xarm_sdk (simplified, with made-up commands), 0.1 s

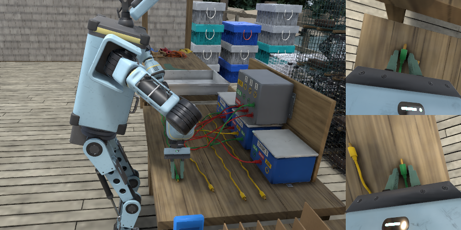R 260 -319 15, -2 -50 -87, -100 4 0, 27. L 265 501 15, 0 51 -86, 100 0 0, 27. Base. Camera 72 -1358 738, 14 91 -38, 99 -14 3
right.set_servo_cartesian([259.9, -318.8, 15.4, 179.9, -30.1, -92.3])
right.set_gripper_position(207)
left.set_servo_cartesian([264.9, 501.0, 15.4, 179.8, -30.4, 90.0])
left.set_gripper_position(209)
base.move(0.0, 0.0, 0.0)

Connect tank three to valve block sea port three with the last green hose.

right.set_servo_cartesian([260.0, -318.8, 12.4, 179.3, -30.1, -92.0])
right.set_gripper_position(14)
left.set_servo_cartesian([263.9, 501.0, 13.4, 179.8, -30.3, 90.0])
left.set_gripper_position(8)
base.move(-0.1, 0.0, 0.0)
